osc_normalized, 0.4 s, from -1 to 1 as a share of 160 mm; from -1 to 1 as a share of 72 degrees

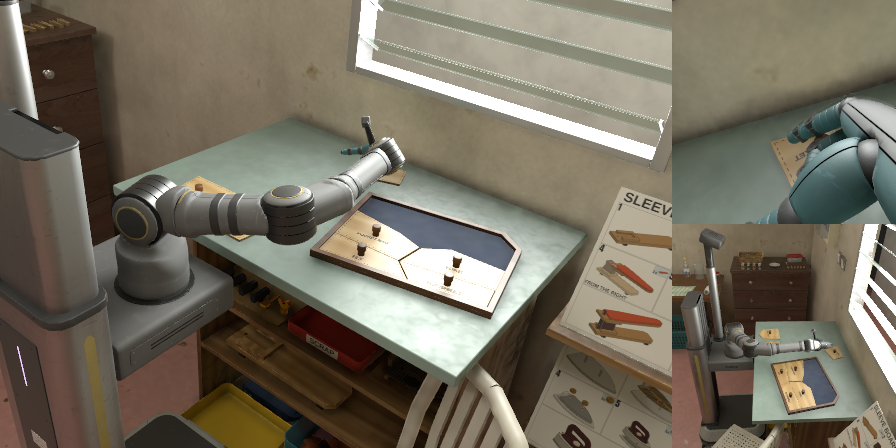R 614 -83 934, 16 90 -41, 95 -25 -19, 59, tips 16 -9 104, 13 89 104, 5 37 63. Base. Camera -580 -838 1588, 71 48 -52, 60 -80 8

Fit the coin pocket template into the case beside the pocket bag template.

[0.098, -0.077, -0.001, -0.164, 0.018, -0.095, 0.16, -0.007, 0.099, 0.005, 0.000, -0.105, 0.010, 0.000, 0.000, 0.000, 0.000, 0.000, 0.000]
